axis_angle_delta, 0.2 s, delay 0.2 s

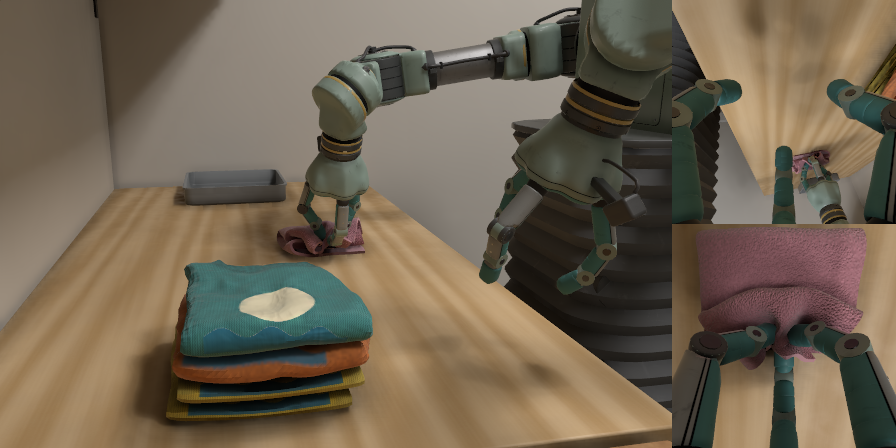R 513 -117 31, 3 -37 -93, -90 39 -19, 8, tips 0 -14 145, 10 6 145, -9 5 144. L 392 281 104, 20 -33 -92, 87 50 1, 79, tips 0 48 147, 41 -24 147, -41 -24 147. Base. Camera 680 830 289, -18 -95 -24, -98 18 0

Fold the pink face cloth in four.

right position: 0.1 0.4 0.8; gripper: 0.0; thumb: 0.0 0.8 -0.4; index: -1.0 -0.6 -0.5; middle: 0.9 -0.5 -0.5
left position: 0.0 0.0 0.0; gripper: 8.0; thumb: 0.0 0.0 0.0; index: 0.0 0.0 0.0; middle: 0.0 0.0 0.0
base: 0.0 0.0 0.0
